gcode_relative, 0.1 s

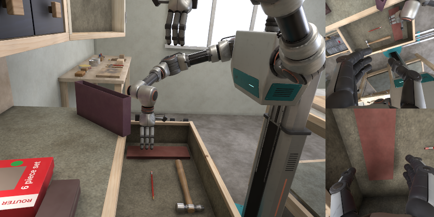R 545 -57 799, -1 0 -100, 0 100 0, 118, tips 0 -69 145, 23 67 147, 0 67 147, -23 67 147. L 461 138 1291, 0 0 -100, -39 -92 0, 38, tips 0 29 145, 23 -27 146, 0 -27 146, -23 -27 146. Camera 585 941 1337, -10 -93 -35, -99 9 6

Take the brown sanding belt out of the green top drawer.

T1 G91 G1 X0.0 Y-0.3 Z-15.7 A0.0 B0.0 C0.0 S118.2
T2 G91 G1 X0.0 Y0.0 Z0.0 A0.0 B0.0 C0.0 S37.9
